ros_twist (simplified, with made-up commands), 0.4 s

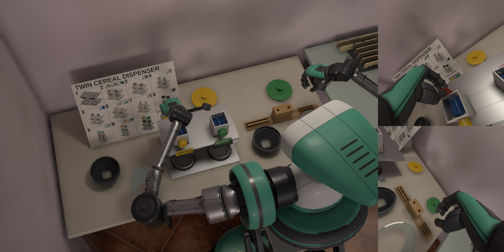R 467 -225 1005, -1 0 -100, 90 43 -1, 12, tips 15 33 125, 24 61 125, 7 60 125, -10 40 66, -21 39 59. L 480 319 1014, 4 2 -100, -100 -5 -4, 0, tips 16 -40 124, 25 -52 125, 7 -53 125, -10 -43 56, -22 -41 51. Base. Camera -394 487 2464, 49 -12 -86, -28 -96 -2

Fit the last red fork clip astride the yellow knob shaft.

right_twist: {linear: {x: 0.000, y: 0.000, z: 0.000}, angular: {x: 0.00, y: 0.00, z: 0.00}}
right_gripper: {position: 0.013}
right_thumb: {thumb_x: 0.000, thumb_y: 0.000, thumb_z: 0.000}
right_index: {index_x: 0.000, index_y: 0.000, index_z: 0.000}
right_middle: {middle_x: 0.000, middle_y: 0.000, middle_z: 0.000}
right_ring: {ring_x: 0.000, ring_y: 0.000, ring_z: 0.000}
right_little: {little_x: 0.000, little_y: 0.000, little_z: 0.000}
left_twist: {linear: {x: -0.001, y: -0.001, z: -0.019}, angular: {x: 0.00, y: 0.00, z: 0.00}}
left_gripper: {position: 0.000}
left_thumb: {thumb_x: 0.000, thumb_y: 0.000, thumb_z: 0.000}
left_index: {index_x: 0.000, index_y: 0.000, index_z: 0.000}
left_middle: {middle_x: 0.000, middle_y: 0.000, middle_z: 0.000}
left_ring: {ring_x: 0.000, ring_y: 0.000, ring_z: 0.000}
left_little: {little_x: 0.000, little_y: 0.000, little_z: 0.000}
cmd_vel: {linear: {x: 0.000, y: 0.000}, angular: {z: 0.000}}
